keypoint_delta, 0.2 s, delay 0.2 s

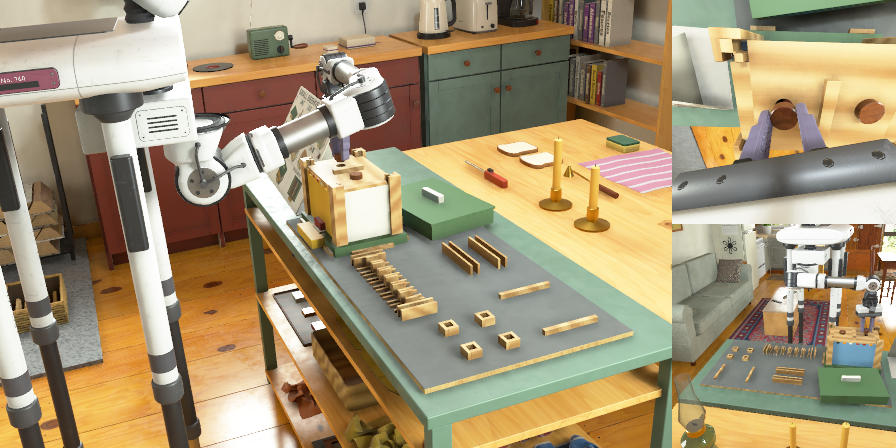R -30 601 1877, 0 100 0, 56 0 -83, 30. Base. Camera 807, -3 39 92, 100 7 0

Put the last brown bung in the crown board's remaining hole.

R498506500509501492497500508 B500500500
